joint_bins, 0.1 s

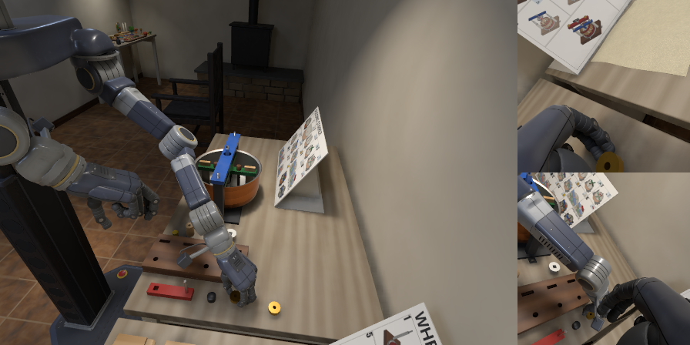R joints 82 87 -68 131 93 -73 15, 359 -202 313, 0 1 -100, 82 57 1, 57, tips 15 11 125, 24 83 126, 6 83 126, -10 40 66, -21 39 59. L joints -16 55 -66 41 29 -46 36, 572 -159 15, 0 0 -100, -87 49 0, 27, tips 15 -24 124, 24 -66 126, 7 -66 125, -10 -40 66, -21 -39 60. Torso joints 631. Base. Camera 634 -543 696, -6 82 -57, 99 12 7

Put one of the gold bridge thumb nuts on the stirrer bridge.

128 128 128 128 128 128 128 151 128 128 128 128 128 128 128 128 128 128 128 128 128 128 128 128 128 128 128 128 128 128 31 128 130 128 128 126 128 128 129 128 128 128 128 128 128 128 128 128 128 128
